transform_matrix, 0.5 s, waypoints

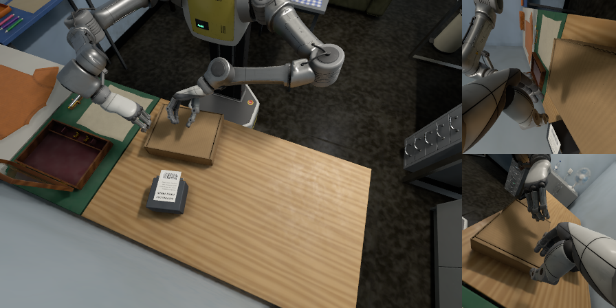R 690 -69 142, 0 0 -100, -4 100 0, 36, tips 14 25 134, 25 77 135, 6 76 135, -11 77 131. L 636 85 150, 77 2 -64, -3 100 -1, 33, tips 14 -26 134, 25 -75 136, 7 -75 135, -11 -75 131. Base. Camera 996 400 812, -40 -13 -90, -34 94 1
right matrix: -0.999 -0.041 -0.001 0.690 -0.041 0.999 -0.001 -0.069 0.001 -0.001 -1.000 0.142; gripper: 0.036; thumb: 0.014 0.025 0.134; index: 0.025 0.077 0.135; middle: 0.006 0.076 0.135; ring: -0.011 0.077 0.131
left matrix: -0.643 -0.029 0.766 0.636 -0.024 1.000 0.018 0.085 -0.766 -0.007 -0.643 0.150; gripper: 0.033; thumb: 0.014 -0.026 0.134; index: 0.025 -0.075 0.136; middle: 0.007 -0.075 0.135; ring: -0.011 -0.075 0.131
base: 0.000 0.000 0.000

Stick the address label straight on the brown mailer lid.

right matrix: -0.999 -0.041 -0.001 0.690 -0.041 0.999 0.000 -0.069 0.001 0.000 -1.000 0.142; thumb: 0.014 0.024 0.134; index: 0.025 0.077 0.136
left matrix: -0.618 0.334 0.712 0.695 0.521 0.852 0.053 0.093 -0.589 0.404 -0.700 0.150; gripper: 0.032; thumb: 0.014 -0.027 0.134; index: 0.025 -0.074 0.136; middle: 0.007 -0.074 0.135; ring: -0.011 -0.074 0.131
